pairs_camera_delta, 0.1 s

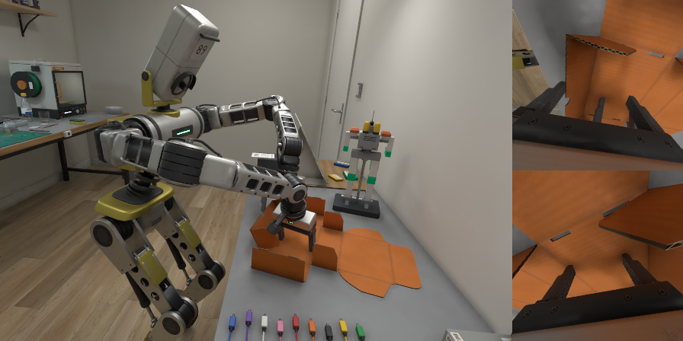R 119 209 862, 13 79 60, -85 -22 48, 86. L 81 131 931, -14 98 13, 94 17 -30, 110. Base. Camera 488, 6 -94 -33

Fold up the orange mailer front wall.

R: position x=-2 y=+13 z=+5 rotation rx=-0.4 ry=-0.2 rz=+0.3 grip=+1 | L: position x=+23 y=+1 z=-5 rotation rx=-1.2 ry=+0.0 rz=+0.0 grip=-1 | base forward=+0 left=+0 turn_left=+0.0
